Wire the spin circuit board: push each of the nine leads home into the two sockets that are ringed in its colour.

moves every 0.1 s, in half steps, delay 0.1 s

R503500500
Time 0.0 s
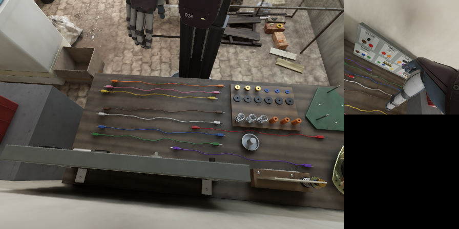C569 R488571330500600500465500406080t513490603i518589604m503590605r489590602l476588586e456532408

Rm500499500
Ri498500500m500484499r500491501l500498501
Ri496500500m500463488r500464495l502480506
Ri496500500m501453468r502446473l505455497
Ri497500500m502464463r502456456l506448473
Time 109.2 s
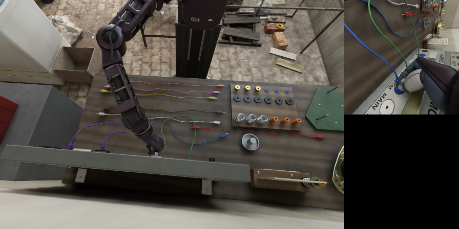C569 R477667268476573436596525493001t514530605i513549606m506538552r491536547l482536542e447606355

Rt499518493i503483493
Rt499520492i504481492
Rt500522491i504478491
R500498497t500524489i505476489
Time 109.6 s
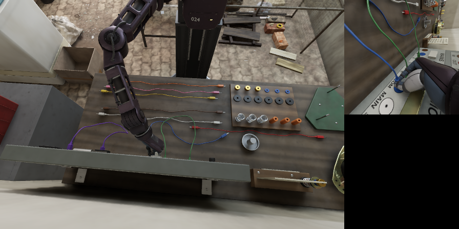C569 R477667267476573436596525493000t515531605i513549606m506538552r491536547l482536542e448607354

Rt500519492i504481492
R501498501t500507498i501493498
R501500504t500498500i500501500
R502500509t500496500i500503500
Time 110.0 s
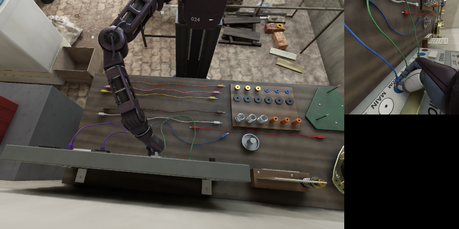C569 R477667267476573436596525493001t515530605i513550606m506538552r491536547l482536542e447606354

R504500513499500501500t500495500i499504499
R503502521
R503504527499500501500m500500502r500500501l500500501e483484511
R503504521499500501500t499499500m500500503r500498503l500499503e487484509
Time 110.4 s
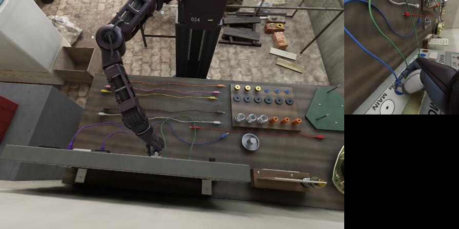C569 R477668270475572435596526493008t514525605i513554605m506538552r491536547l482536542e444604356

Rt499500500i500499500m500499506r500499503l501498505
Ri500499500m500499507r500499505l501498505
R501498501t499500500r500499504
Rt499506500i501495500m499499504r500499505l500499503
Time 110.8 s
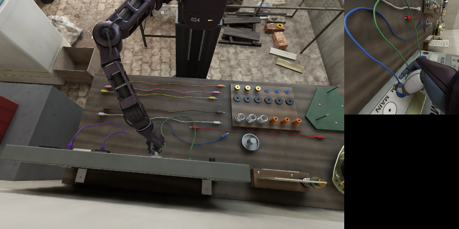C569 R477668271475572435596526492007t514525605i513554605m506537559r491534552l482533548e444603356

hold
R501498501t500506500i501495500m500500502
Rt500506499i500495500
Rt500506500i500495500
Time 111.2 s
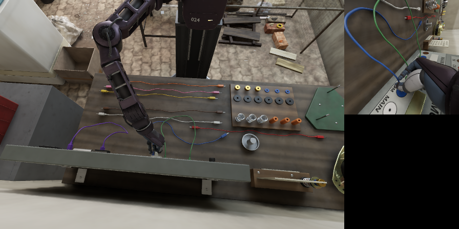C569 R477668271475572435596526492000t513531605i514549606m505536562r491534556l482533550e444603357

Rt500504500i501494500
Rt500506498i501494498m500500499r500500499
Rt501511496i502488496m500500497r500500498l501501498
Rt500512496r500500497
